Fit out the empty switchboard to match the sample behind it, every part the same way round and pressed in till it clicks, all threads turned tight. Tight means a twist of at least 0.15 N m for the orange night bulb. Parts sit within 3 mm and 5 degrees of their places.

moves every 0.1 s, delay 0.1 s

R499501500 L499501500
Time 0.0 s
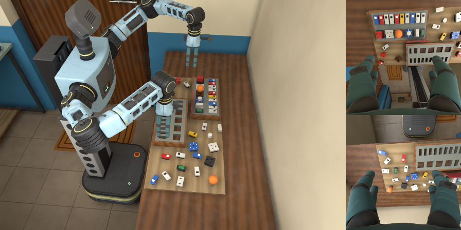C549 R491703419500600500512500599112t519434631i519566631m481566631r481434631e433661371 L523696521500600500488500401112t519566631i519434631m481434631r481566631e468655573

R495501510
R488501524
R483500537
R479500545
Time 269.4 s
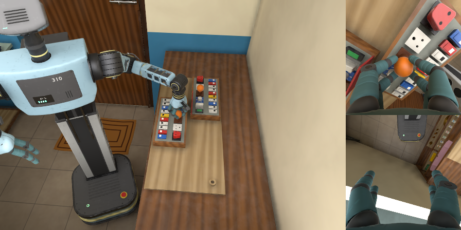C549 R373674353500600500595500532112t519434631i519566631m481566631r481434631e298626363 L505754475500600501415501447020t520518630i519482630m481483630r481518630e438698510

hold
Li501518493m501514494r501484494
hold
Lt499493498i501514495m501511496r501488496
Lt500498500i500505499m500504499r500496499
L500502500t500501500i500499500m500499500r500501500
L500501500t500503500i500497500m500497500r500503500
L500501500500498500500t499505500i500495500m500495500r500505500
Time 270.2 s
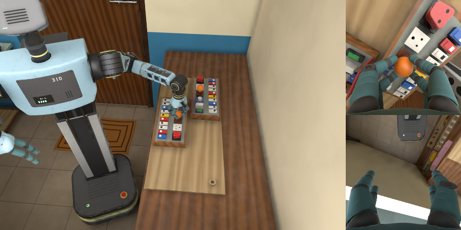C549 R373674353500600500595500532112t519434631i519566631m481566631r481434631e298626363 L505753475500600501414501450022t520519630i519480631m481482630r481520630e438698511

L500503500500483500500t499512500i500488500m500487500r500511500
L500504500500465500500t499513500i500489500m500486500r500513500e493518487
L499506500500451500500t499508501i500493501m500491501r500508501e490524480
L499507500500444500500t499502501m500497501r500503501e489527476
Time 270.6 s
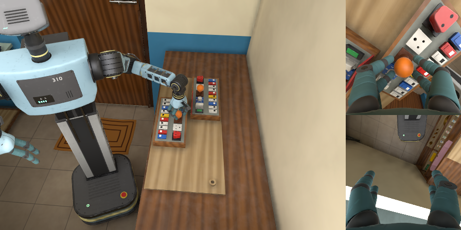C549 R373674353500600500595500532112t519434631i519566631m481566631r481434631e298626363 L506754475500600500426500433045t519531630i519470631m481470630r481530630e437702508

L499507500500441500500e491522479
L499508500500443500500t500495500i500506500m500505500r500494500e494515486
L499511500500458500500t500499500i500503499m500502500r500498500e496508491
L500514500t500494499i500510498m500509499r500491499
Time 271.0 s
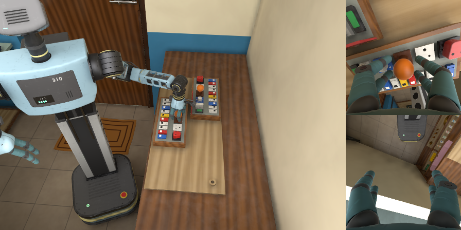C549 R373674353500600500595500532112t519434631i519566631m481566631r481434631e298626363 L505756475500600500479500402042t518529631i519471632m481470631r481530631e435707502

L500514500t500495500i500506500m500505500r500495500
L500511500m500505500r500495500
L499508500t500496500i500503500m500504500r500495500
L499506501t500499500i500501500m500501500r500499500
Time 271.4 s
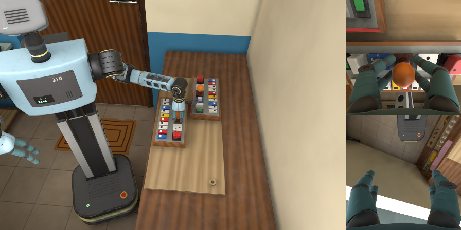C549 R373674353500600500595500532112t519434631i519566631m481566631r481434631e298626363 L506760475500600500493500400031t518524631i519477631m481476631r481524631e434708501

L500509500t500494499i500509498m500508498r500491498
L500513500t500497500i500501500m500502500r500498500
L500515500t500496499i500507498m500507498r500493498
L499515501t500500501i500497501m500499501r500502501
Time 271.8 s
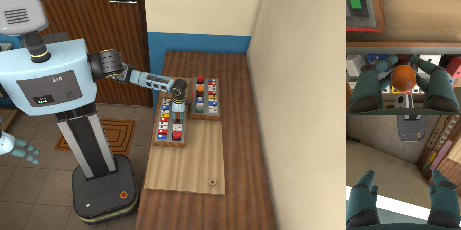C549 R373674353500600500595500532112t519434631i519566631m481566631r481434631e298626363 L506762474500600500492500400022t518520630i519482630m481481630r481519630e434708501

Lt500501501
Lt500499500i500502500m500502500r500498500
Lt500495499i500509498m500509498r500491498
L500515501501499501500t500490497i500516495m500515495r500485495
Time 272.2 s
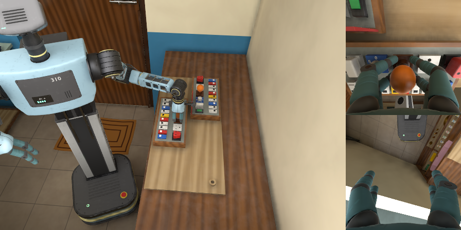C549 R372674353500600500595500532112t519434631i519566631m481566631r481434631e298626362 L505762474501600500492500400022t518520630i519482630m481481630r481518630e434708501

Li500516494m500516495r500484495
Li500510496m500513496r500489496
Lt500495501i500501500m500503500r500500501
Li500502500
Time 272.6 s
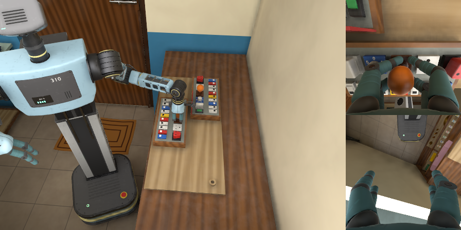C549 R372674353500600500595500532112t519434631i519566631m481566631r481434631e298626363 L505762474502600499492499400009t518517628i519492627m481490627r481505626e434708501

L500513504t500491499i500508497m500508498r500496499
L500515504i500509496m500509497r500494497
hold
Li500506498m500507498r500497499
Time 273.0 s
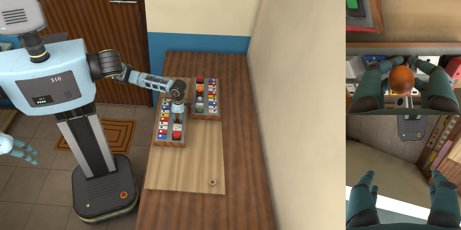C549 R372674353500600500595500532112t519434631i519566631m481566631r481434631e298626363 L505762474502600499492499400007t518516628i519493627m481491627r481504626e434708501

Lt500493499i500505498m500506498r500499499
Li500504499m500505499r500499500
Lt500494500i500503499m500504499r500500501
hold
L500513504t500495500i500502499m500503500r500501500
L500506504t500500501i500496501m500497502r500507502
L500497504t500510503i500484503m500485504r500519504
L500494503t500516503i500476503m500477504r500526504e502500500
L500490502t500517502i500478503m500477503r500524503e502500500
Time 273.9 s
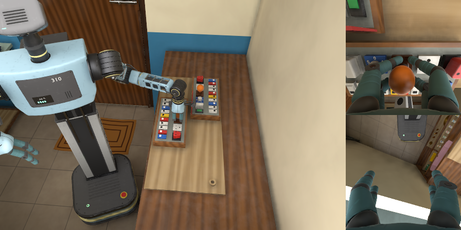C549 R373674353500600500595500532112t519434631i519566631m481566631r481434631e298626363 L505762475501600500493500400018t518520630i519485629m481485629r481514629e434708501

L499480500t500513501i500486501m500483501r500517501e503499502
L499468500t500504500m500493500r500507500e505496505
L499458500m500498500r500502500e508491509
L500453501t500505500i500493500m500494500r500506500e513483516
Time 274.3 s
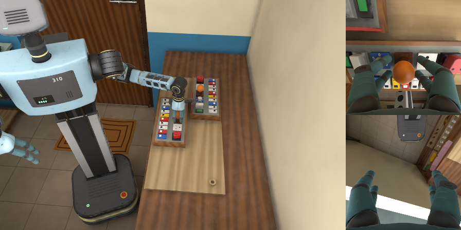C549 R373674353500600500595500532112t519434631i519566631m481566631r481434631e298626363 L505756475500600501493501400050t518535631i519468631m481466631r481534631e434708502

L501454501t500514500i500484500m500486500r500514500e515483516
L504457501
L515458500e529483512
L527460500e540479511
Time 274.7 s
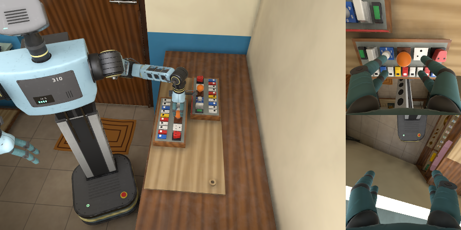C549 R373674353500600500595500532112t519434631i519566631m481566631r481434631e298626363 L506742475501600501493501400073t518545632i519456632m481456631r481544632e438703506

L542470500
L551484500
L548497500
L537505500
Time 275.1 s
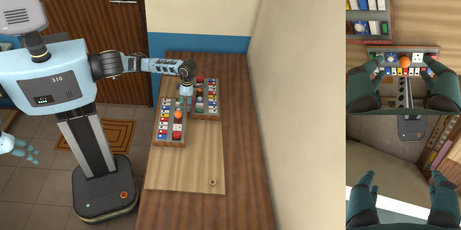C549 R373674353500600500595500532112t519434631i519566631m481566631r481434631e298626363 L519731475499600501493501400080t518548631i519452631m481452631r481547631e455697508

L523507500
hold
hold
hold
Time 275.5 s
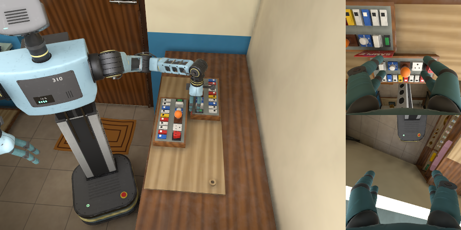C549 R373674353500600500595500532112t519434631i519566631m481566631r481434631e298626363 L526732475499600501493501400080t518548631i519452631m481452631r481547631e460696507

hold
hold
hold
hold
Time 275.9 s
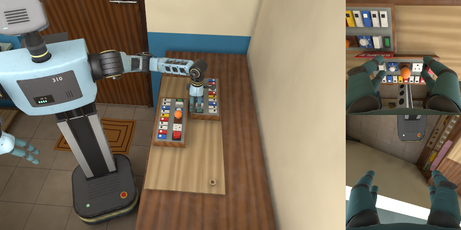C549 R373674353500600500595500532112t519434631i519566631m481566631r481434631e298626363 L527733475500600501493501400080t518548631i519452631m481452631r481547631e460696507

hold
hold
hold
hold
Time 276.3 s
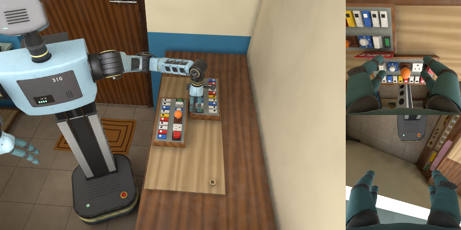C549 R373674353500600500595500532112t519434631i519566631m481566631r481434631e298626363 L527733475500600501493501400080t518548631i519452631m481452631r481547631e460696507

done
